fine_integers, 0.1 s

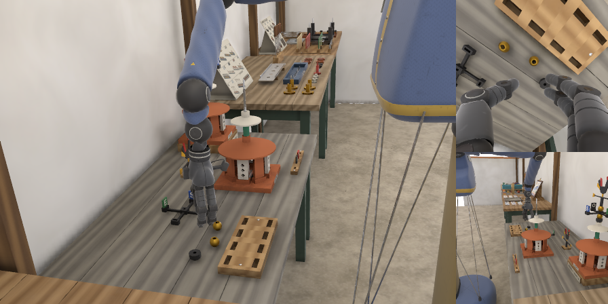R 657 125 116, 4 2 -100, -48 88 0, 50, tips 0 -37 176, 15 35 178, -15 36 178. Base. Camera 327 1248 784, 19 -91 -38, -98 -18 -6
65720,12525,11593,-7628,29987,172,4979,0,-3682,17639,1517,3513,17804,-1517,3580,17836,0,0,0

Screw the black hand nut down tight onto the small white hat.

66844,16413,8963,-10088,29479,130,5028,0,-3692,17636,1517,3571,17793,-1517,3636,17831,-6,-13,-3
